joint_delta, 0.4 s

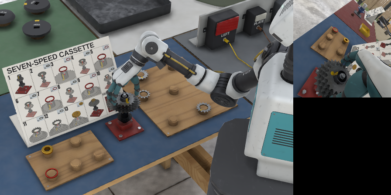R joints 23 26 98 54 -90 -37, 511 -287 147, 2 3 -100, 67 75 3, 84, tips 15 -3 124, 23 96 125, 6 96 125, -10 40 64, -22 39 58. Torso joints 430. Base. Camera 120 1005 1296, 18 -74 -65, -97 -26 3

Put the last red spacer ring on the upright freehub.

R523515527517466534499t500500500m500500500r500500501l501500501 B500500500
